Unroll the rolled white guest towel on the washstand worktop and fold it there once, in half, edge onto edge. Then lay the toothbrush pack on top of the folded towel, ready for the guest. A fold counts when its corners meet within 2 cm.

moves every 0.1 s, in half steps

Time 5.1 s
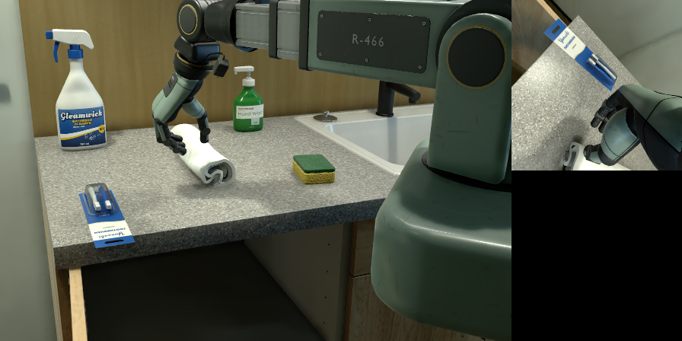C519 R474581506532586540409540487028t515525624i521569626m504568625r488568622e499524475

R505502506t500501500i500499500m500499500
Rt500502500i500498500
Rt500500501i500501500m500501500
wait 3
R498498501
hold
hold
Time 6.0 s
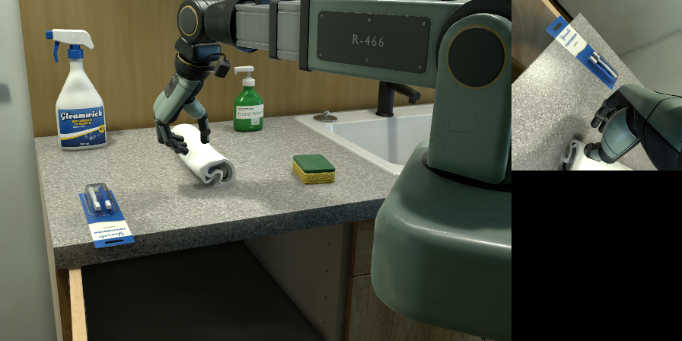C519 R474581506533585541410541487026t515527625i521568625m504567625r488568622e499525475

R496500522499498498500t500500499
R490500545495498496500
R483502576492496493500
R478504600490496491500
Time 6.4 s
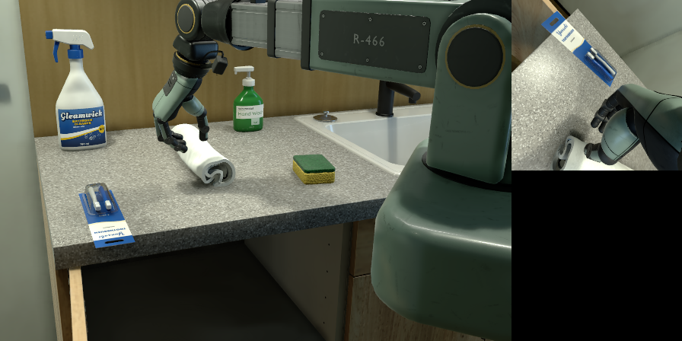C519 R473581512534586539410542486026t515527624i521568625m504567625r488568622e496524481

R474506613489494488500
R474506622489496488500
R472506621486496490500
R474504620488496490500
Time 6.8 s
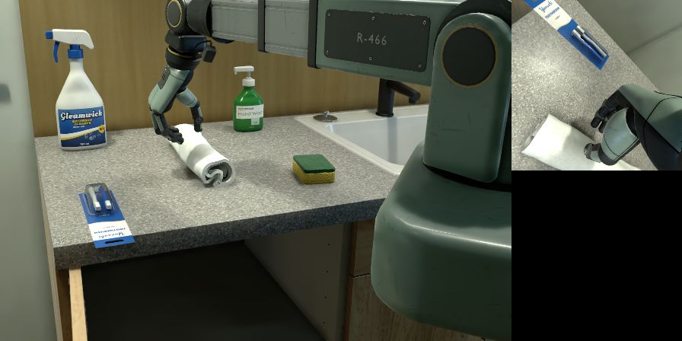C519 R469582530538586535414546481026t515527624i521568625m504567625r488568622e488525502

R477504604490496491500
R483502583492496491500
R489502551
hold
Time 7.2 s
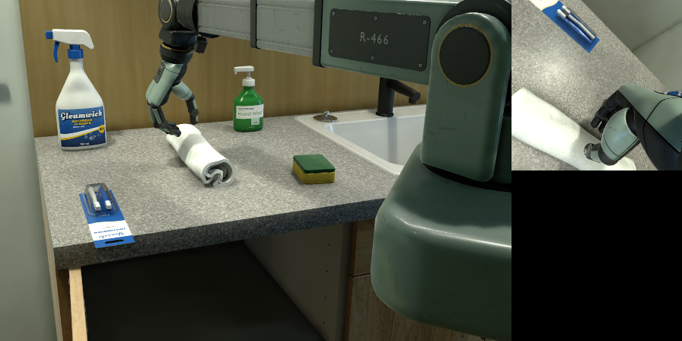C519 R466583545541586531416549476026t515527624i521568625m504567625r488568622e482525519

hold
R499498502
hold
hold
R501516502
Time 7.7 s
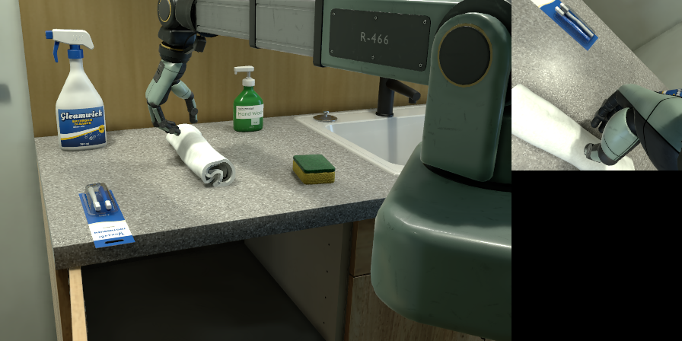C519 R466583546542586531416549476026t515527624i521568625m504567625r488568622e481525520

R503534505
R505550510
R507556512
R507556512
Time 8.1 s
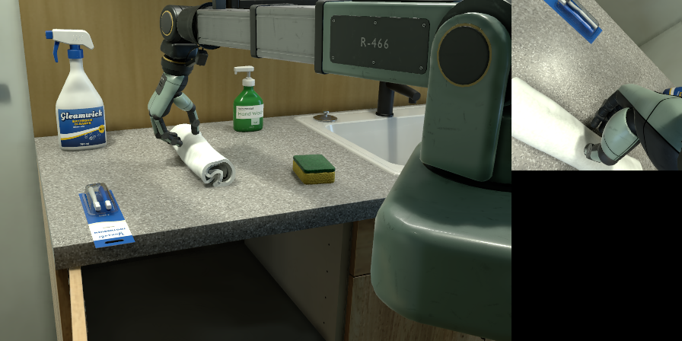C519 R467590547542586531416549476026t515527624i521568625m504567625r488568622e482530521

R505552510
R504538507
hold
Rr500499500
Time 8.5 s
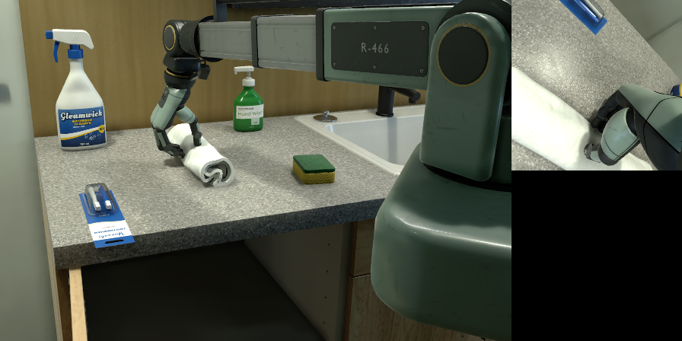C519 R467596548542586531416549476026t515527624i521568625m504567625r488568622e482536523

Rt500506499i500497500m500499500r500495500
Rt501517496i500491498m500496499
Rt503528490i499485495m500492497r500496500
Rt503529488i499483494m500490497r500497500
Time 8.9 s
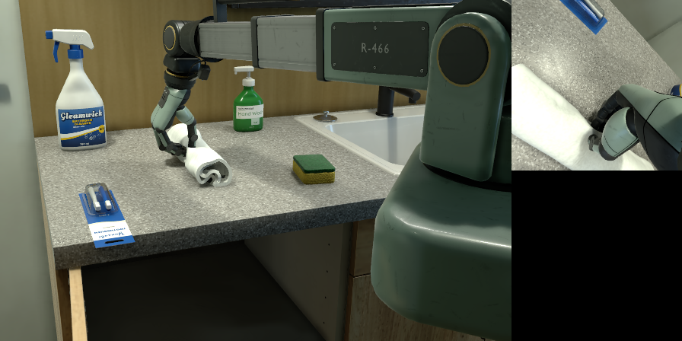C519 R467596548542586531416549476005t516541621i520561623m504562623r488563622e482536523

R500498500i499486495m500492498r500497500
R504486501t503520490i500485495m500493498r500497500
R509472505t503521490i500484495m501492498r500497500
R515460507t503522489i500483494r500497500
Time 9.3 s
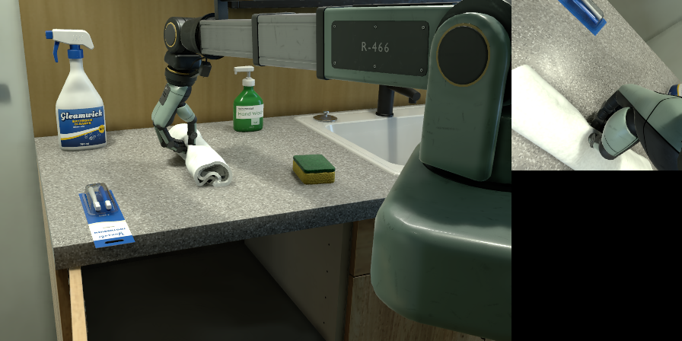C519 R468594549542586531416549476003t516542621i521560624m504560624r488560622e483535523

R517458507t503523489i499483494m501491498r500497500
R511468503t503524488i499482493m500491497r500497500
Rt503525488r500497500
R502494501i500481493m500491496r500497500
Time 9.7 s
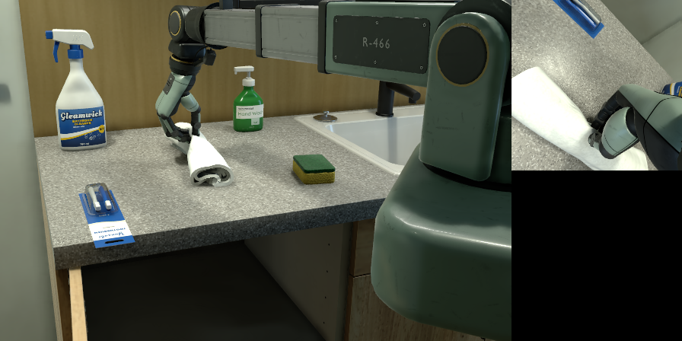C519 R470590549541586531416549476002t516542622i520560625m504559625r488556622e485531523

hold
Rt503526487m500490496
Ri499480492r500498499
Rt503527486m501490496
R502496501m501490496
R509484505t504528486m501489496r500499500
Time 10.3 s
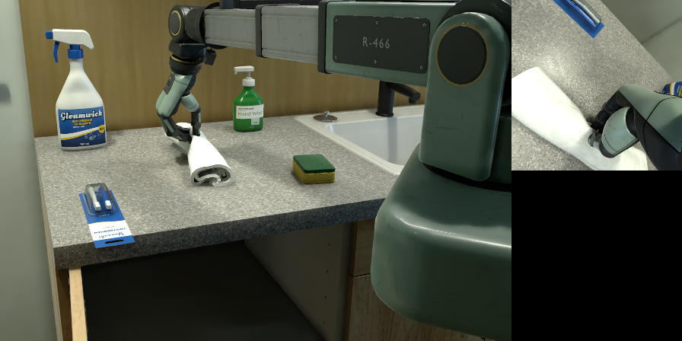C519 R470590550542586531416549476002t516541622i520559625m504558625r487554621e485530523

R520476508
R532478512i500479491r500498500
R541492517t504529485m501489495
R545506518
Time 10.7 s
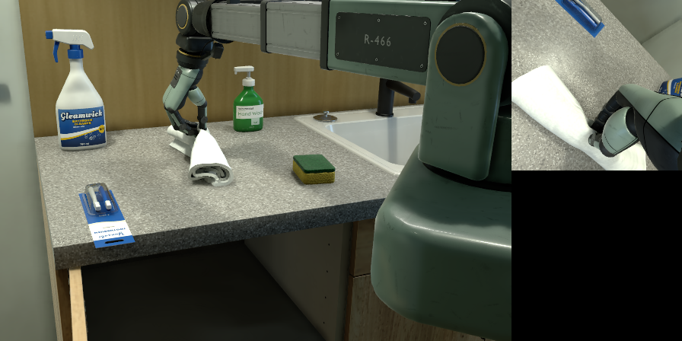C519 R474587551541586531416549476002t515542622i518559625m504558626r487552622e489528525

R547516518
R545520518
R539520516t504527486m500490495
R526514510t503515493i502487495m500496497r500505501
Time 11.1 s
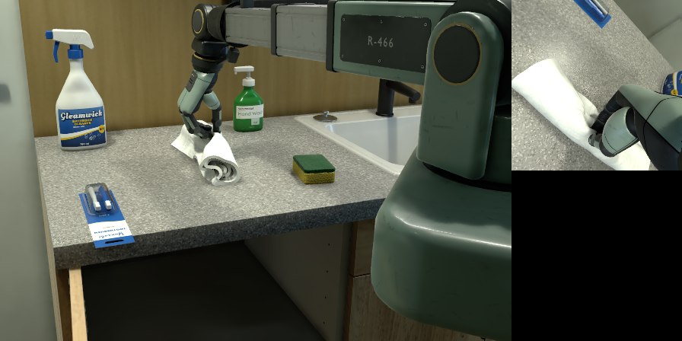C519 R482590554541586531416549476002t515542623i518559625m504558626r487552622e495531527

Rt501496500i503501499m500505499r500512500
Rt500484502i503508500m500510500r500516500
Rt500483502i502509500m500510500r500511499
Rt500486501i501508500r500506500
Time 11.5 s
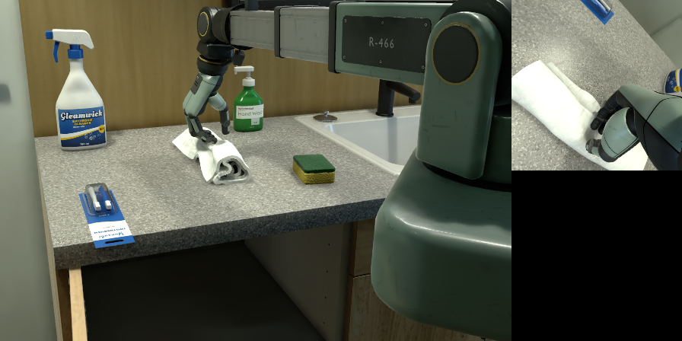C519 R483591555542586531416549476022t515529624i521566625m504567625r487567622e497531528

Rt500495500i500503500m500502500
hold
R498494499t500501500
R490476497499498504500
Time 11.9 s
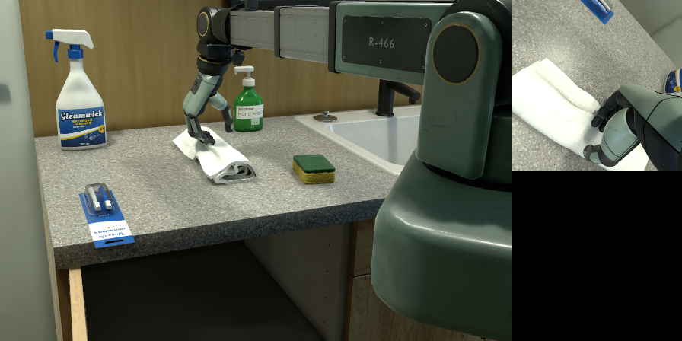C519 R483591555542586531416549476030t515524624i521569625m504569625r487569622e497531528

R478462491497498510500
R455460476493498515500
R439468467492498519500
R434482461493498517500
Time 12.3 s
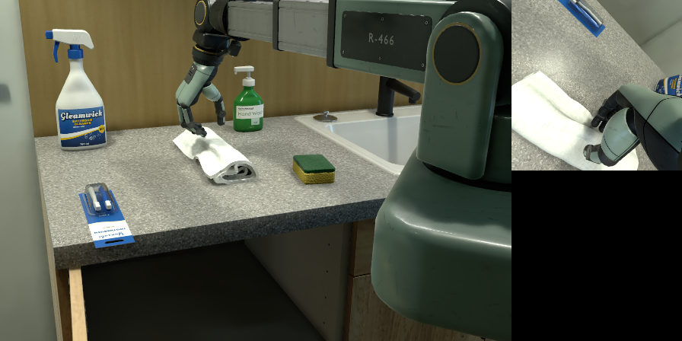C519 R478585552536589529414543474029t515525624i521569625m504569625r487569622e495527526

R443492468496498513500
R463496478497498510500
hold
hold
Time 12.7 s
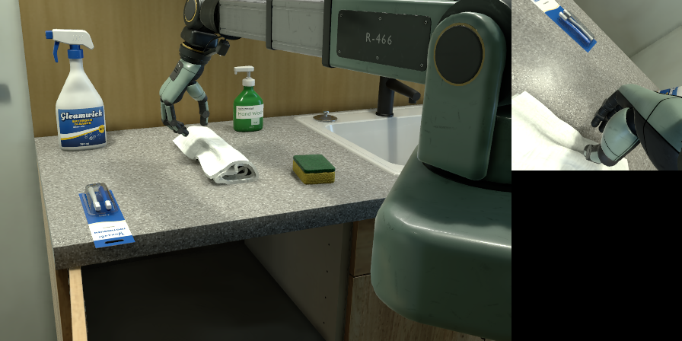C519 R470584547530591527411537472029t515525624i521569625m504569625r487569622e492526524

hold
hold
R504520507496500505500
R509542513494498513500
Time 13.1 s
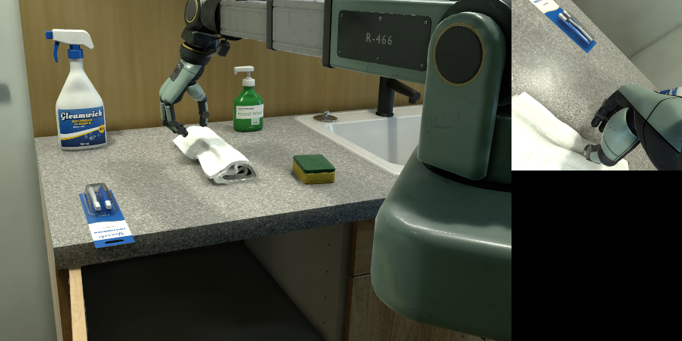C519 R470585548528592527411536472029t515525624i521569625m504569625r487569622e492527524

R513564519492496519500
R512572516494496519500
R509568513496498513500
R505558506
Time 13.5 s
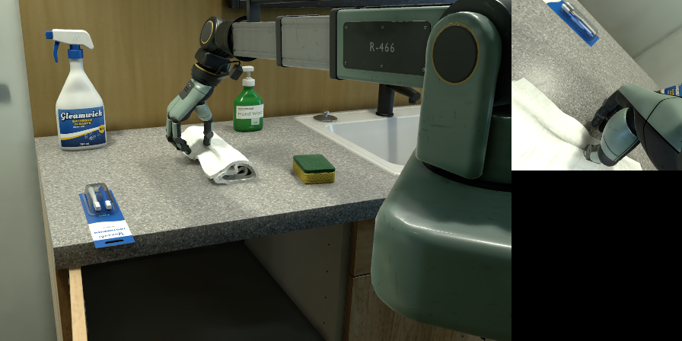C519 R472595550519595524409526469029t515525624i521569625m504569625r487569622e498537528

R501538502
hold
Rt500501500
Rm500498500r500498500
R500502500t500504500i500496500m500495500r500495500
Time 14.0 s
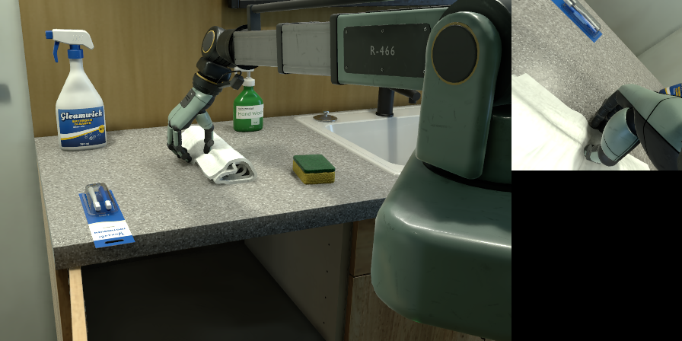C519 R472600550519595524408526469029t515525624i521569625m504569625r487569622e498541529

Rm500495500r500495500
Rt500504500i500496500m500495500r500495500
Rt500504500i500496500m500495500r500495500
Rt500504500i500496500m500495500r500495500
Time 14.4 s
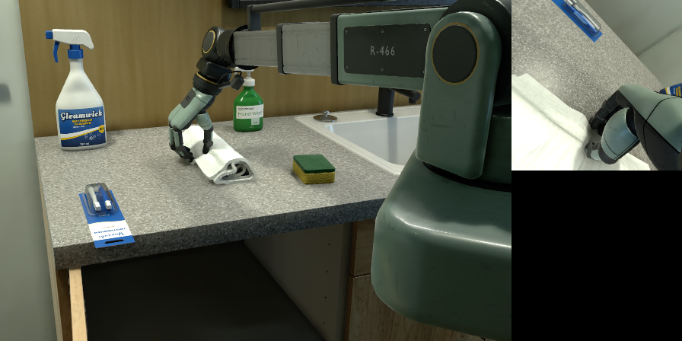C519 R472600550519595524408526469020t515528624i521564625m504562625r487562622e498541529

Rt500505500i500496500m500495500r500495500
Rt500505500i500496500m500495500r500495500
Rt500505500i500496500m500495500r500495500
Rt501506500i500496500m500495500r500494500
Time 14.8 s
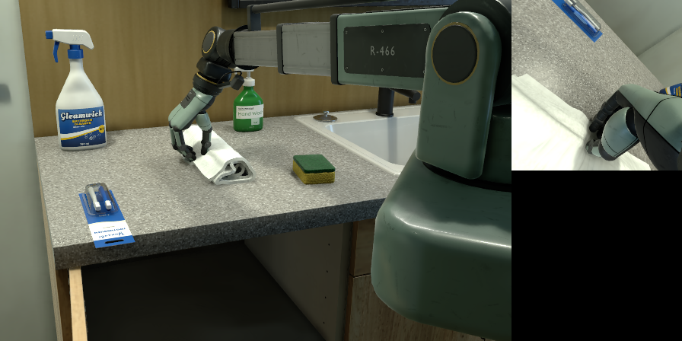C519 R472600550519595524408526469010t514532625i521559625m504555626r487555622e498541529

Rt501506500i500496500m500495500r500494500
Rt500506500i500495500m500494500r500494500
Rt500507499i500495500m500494499r500495500
Rt500507499i500495500m500495499
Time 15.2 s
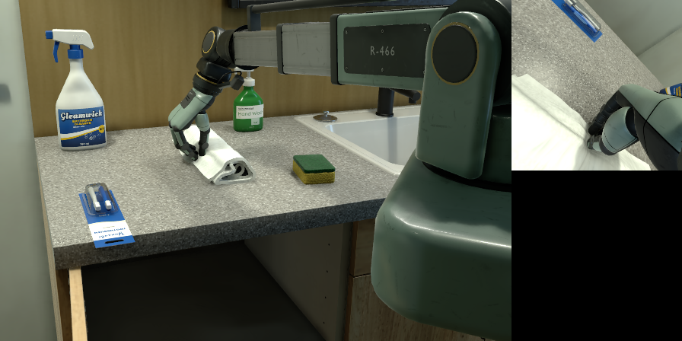C519 R472600550519595524408526469000t514538625i521554626m504549626r487548622e498541529

Rt501507499i500494499
Rt501506500i500493499
Rt500506500
Ri500497499
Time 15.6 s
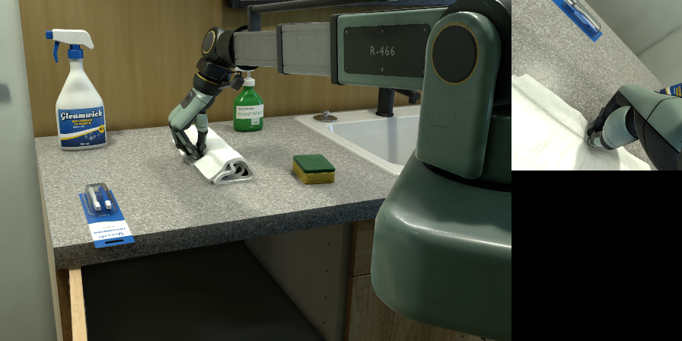C519 R472600550519595524408526469000t515541626i521550626m504548626r487547622e498541529

Rt502516494i499491497m501495498
Rt504531487i498483492m501491495
R500496500t505539479i497477488m501489493
R502482501t505537480
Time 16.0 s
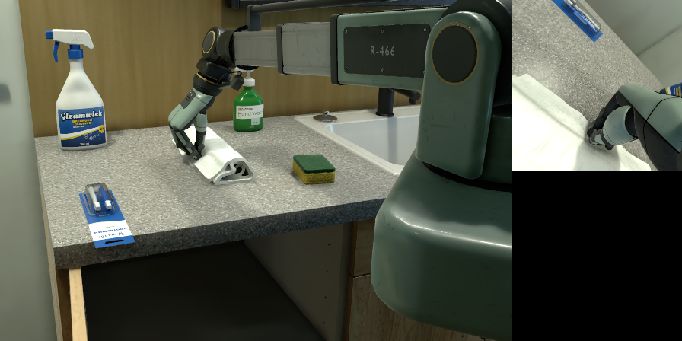C519 R472600550519595524408526469000t514545625i521550626m504547625r487547622e498541529

R504466501
R505452504t506534482
R505450504
R503462503
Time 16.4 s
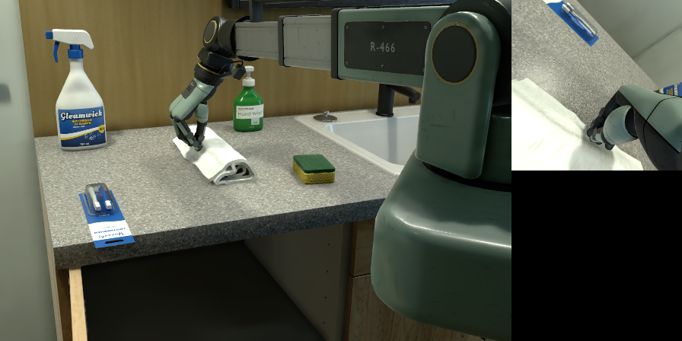C519 R473594551518595524408525469000t514547624i522550626m505547625r487547622e499536529

R502480501
hold
Rt501496500i499500500m499503500r500504500
hold
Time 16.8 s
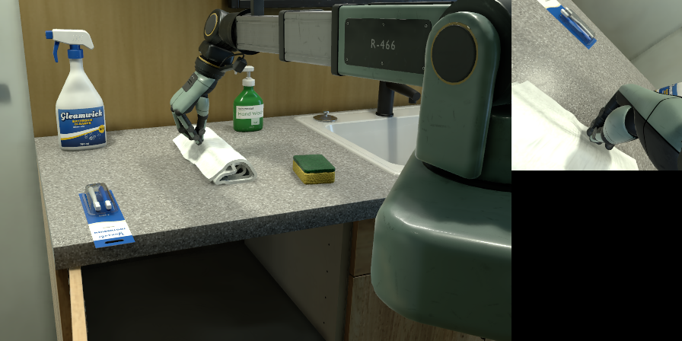C519 R473592551519595524408525469000t514547624i522551626m505548625r487547622e500534529

hold
Rt501507497i499494497m500499499
Rt502517494i499490496m501496498
R498500499499500502500t502512495i499494497m500499498r500503500
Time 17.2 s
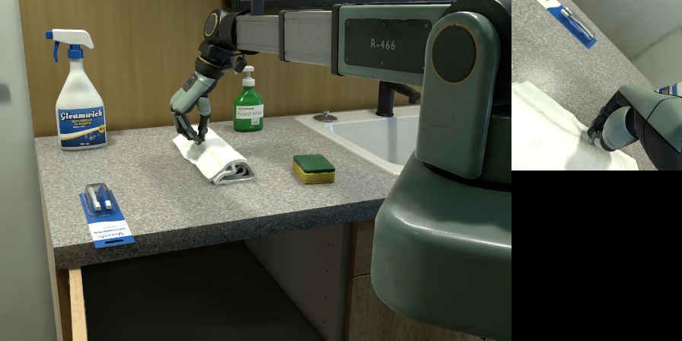C519 R473592551519595524408525469000t514544624i521551626m504550625r487551622e500534529

R496502499498498506500t501497499i500505500m500508501r500508500
R494504498495498509500t501482501i501514501m500515501r500512500
R492504498495498511500t501480501i501516500m500513501r500515500
R492504498495498511500m500511500
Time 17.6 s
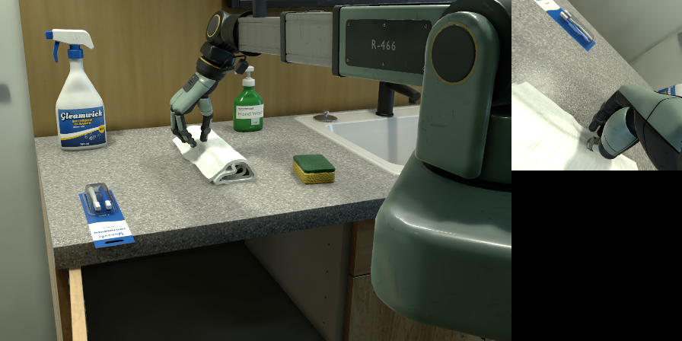C519 R472592550515596522408521468016t515531624i522563626m504563626r487563622e501535530

R490504497497498511500
R492506498497498511500i499502500
R492508498497498511500t501500500i499500500
R494516498497498510500t500501500
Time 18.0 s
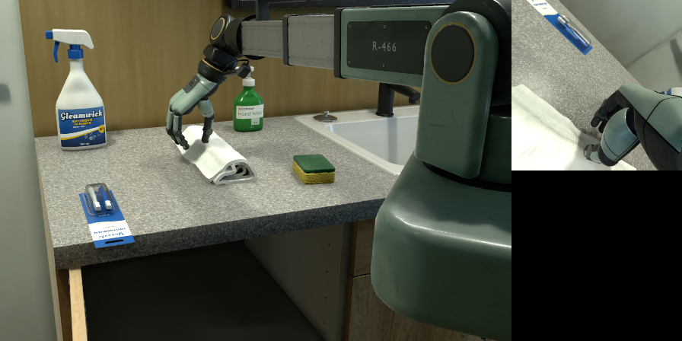C519 R471593550509598520407516466029t515525624i521569626m504568626r487569622e502537530

R496528499
R498540499
R498546499
R500538500
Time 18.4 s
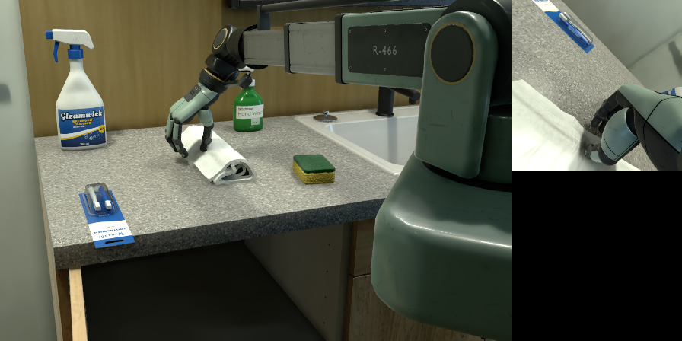C519 R470599550506598519407512466028t515526624i521569626m504568626r487569622e503542531

hold
Rt501500500
Ri500498500m500499500r500499500
Rt501504501i500496500m500496500r500496500
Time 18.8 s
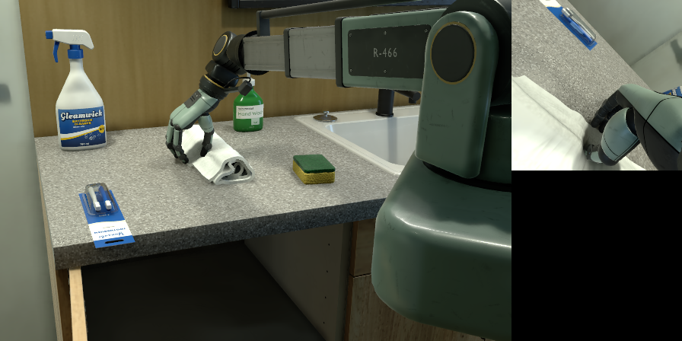C519 R470601550506598520407512466027t514525624i521568626m504568626r487568622e503544531

Rt501507499i500495499m500497499r500493500
Rt502518495i500490497m500494498r500493500
Rt503526491i499486495m500492497r500494500
Rt504530488i499484494m500491497
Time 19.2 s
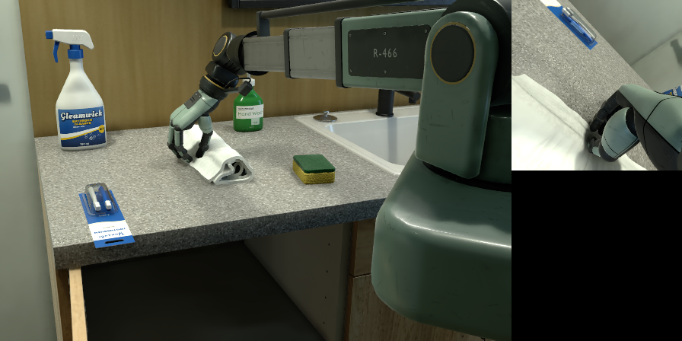C519 R470601550506598520407512466003t516541620i521557623m504561624r487561622e503544531

R498500499i499488496m501493498
R500486500t503517492i500487495m501495498r500498500
R504468501t503516492i500485494m500494498r500497500
R508452502t503514493i500485494m500495499r500496500
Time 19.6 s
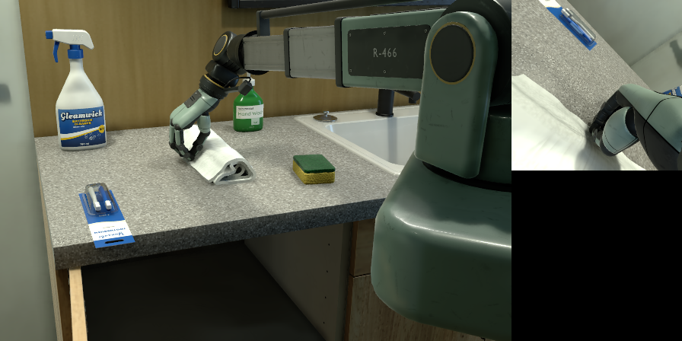C519 R470600550506598519407512465000t515552617i521555623m504555622r487558622e503543531

R510444503m500495499
R508454502t503513493i498485494m500495499r500497500
Rt500484507i499505502m500505503
Rt500488507i500501502m500501503r500496500
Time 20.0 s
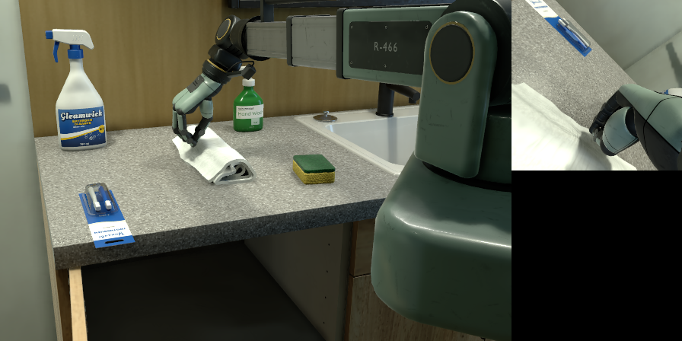C519 R472592550505598519407512466000t514550618i520557624m504554623r487554622e504536531

Rt501491506i501498501m500499502
Rt500499502i500496500m500496500
Rt500503501i500494500m500495500
Rt501505498i500497499m500498499
